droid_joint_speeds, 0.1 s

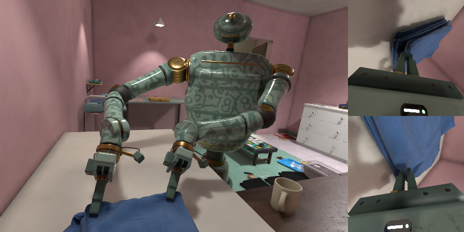R joints 54 53 -64 82 56 -43 120, 630 -361 904, 71 8 -70, 65 31 69, 8. L joints 63 -21 -90 52 29 -76 35, 547 -194 906, 76 -15 -63, 65 28 71, 7. Torso joints 369. Base. Camera 976 -157 1227, -97 -9 -22, -11 99 7

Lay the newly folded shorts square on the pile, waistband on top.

[0.00, 0.00, 0.00, 0.01, -0.01, -0.02, 0.02, 0.90, 0.00, 0.02, 0.01, 0.04, 0.01, -0.03, 0.00, 0.76, 0.000, 0.000, 0.000, 0.00]
